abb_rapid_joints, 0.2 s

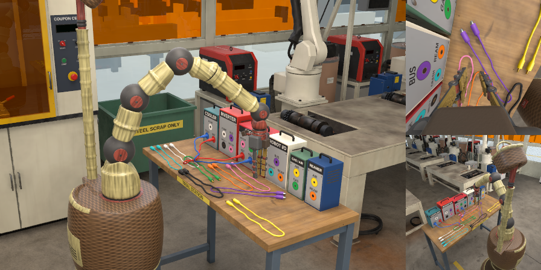R joints 17 18 23 88 -1 50 56, 606 -183 85, 1 -2 -100, -95 -30 0, 31. Torso joints 170. Base. Camera -619 -1742 958, 49 81 -34, 86 -51 1
MoveAbsJ [17.2,18.2,23.1,87.8,-1.4,49.8,56.0], vmax, fine, tool0;
g_MoveTo 31.0;
Set_torso [170.0];
Set_base [0.0,0.0,0.0];

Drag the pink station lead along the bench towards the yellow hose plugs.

MoveAbsJ [17.3,19.3,24.0,87.7,-1.2,47.8,55.7], vmax, fine, tool0;
g_MoveTo 17.0;
Set_base [0.2,0.0,0.0];
